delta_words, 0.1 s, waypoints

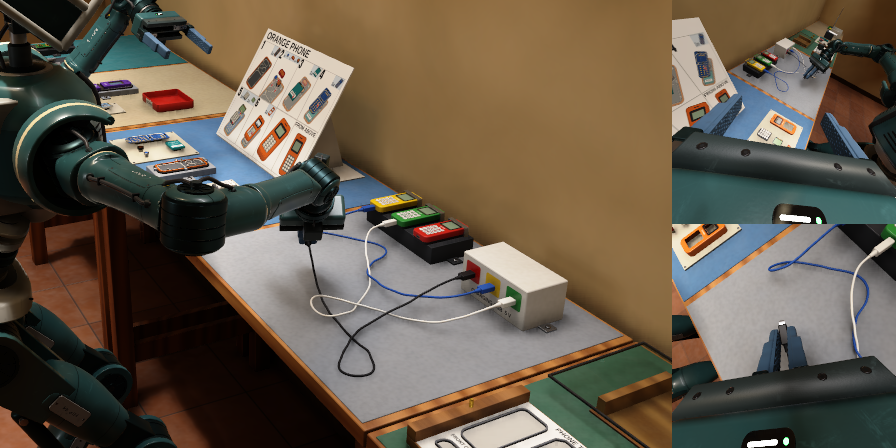R -28 709 1498, -7 77 64, 99 -1 11, 11. L -306 484 1940, 70 37 -62, -63 -8 -77, 110. Base. Camera 782, 1 41 91, 100 -3 0

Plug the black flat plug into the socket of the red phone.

R right 12 up 3 away 3 cw 5 close 11 L right 0 B500500500
